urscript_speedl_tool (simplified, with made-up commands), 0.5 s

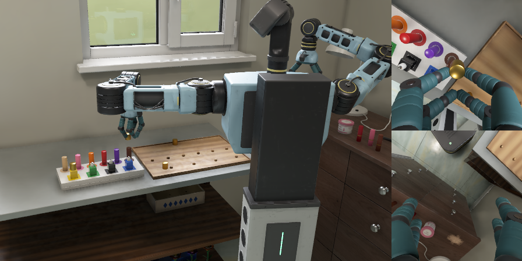R 459 430 1686, 0 100 0, -88 0 48, 112, tips 19 -66 131, 19 66 131, -19 66 131, -19 -66 131. L -234 631 1552, 0 100 0, 52 0 86, 16, tips 18 17 130, 19 -16 131, -19 -6 127, -19 6 127. Base. Camera 1552, 1 36 93, 100 -3 0

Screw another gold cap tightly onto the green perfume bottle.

right: speedl(in_tool([0.000, 0.000, 0.000, 0.00, 0.00, 0.00]), a=5)
right: rq_move(0)
right: set_thumb([0.000, 0.000, 0.000])
right: set_index([0.000, 0.000, 0.000])
right: set_middle([0.000, 0.000, 0.000])
right: set_ring([0.000, 0.000, 0.000])
left: speedl(in_tool([0.044, -0.182, 0.003, 0.00, -0.01, -0.71]), a=5)
left: rq_move(251)
left: set_thumb([0.000, 0.008, 0.002])
left: set_index([0.000, -0.012, 0.004])
left: set_middle([0.000, -0.010, 0.004])
left: set_ring([0.000, 0.010, 0.004])
set_base([0.000, 0.000, 0.000])
